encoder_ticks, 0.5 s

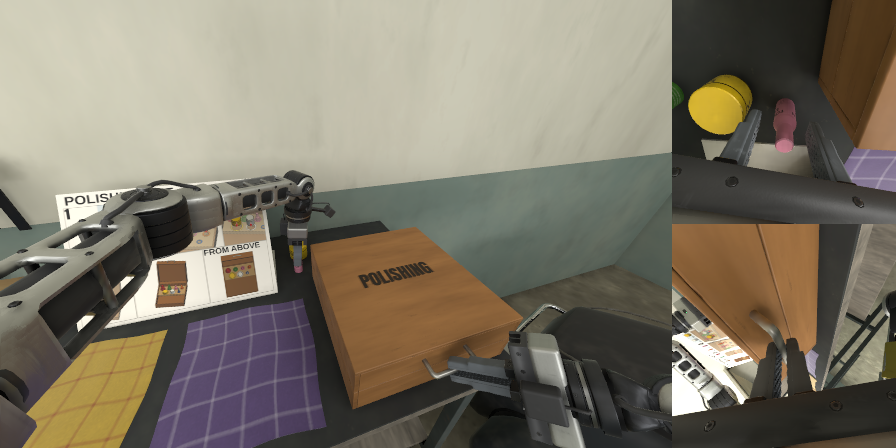R joints 63 76 -87 129 -66 23 63, 352 -112 88, 24 84 -49, -52 -32 -79, 8. L joints 88 26 -97 51 -90 87 -44, 588 254 56, -3 8 -100, -93 -37 0, 48. Torso joints 354. Base. Head 15 30. Camera 127 23 452, 84 22 -50, 25 -97 0
2762,2912,1055,3521,1292,2312,2768,8,3052,2348,947,2626,1025,3034,1550,48,354,0,0,2048,2214,2392

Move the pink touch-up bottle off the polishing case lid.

2761,2911,1057,3518,1298,2310,2764,0,3034,2347,944,2621,1020,3015,1548,8,354,0,0,2048,2213,2392
